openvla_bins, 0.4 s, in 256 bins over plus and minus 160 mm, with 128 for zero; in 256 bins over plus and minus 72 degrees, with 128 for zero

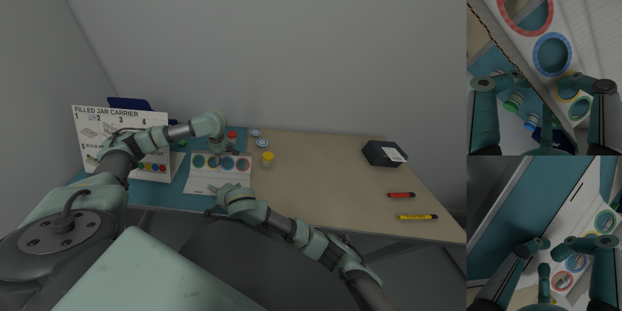R -46 158 641, -29 12 95, -3 -99 12, 12, tips 0 4 144, 16 10 108, -16 9 109. L -58 -7 717, 4 42 91, -9 91 -41, 43, tips 0 30 133, 28 -9 131, -28 -9 131. Base. Head 26 46. Camera 582, 0 -69 -72

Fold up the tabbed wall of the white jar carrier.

128 128 128 128 128 128 60 128 128 128 128 128 128 128 128 128 125 135 88 110 127 129 81 128 128 128 129 127 129 128 128 129 128 128 128 128 128
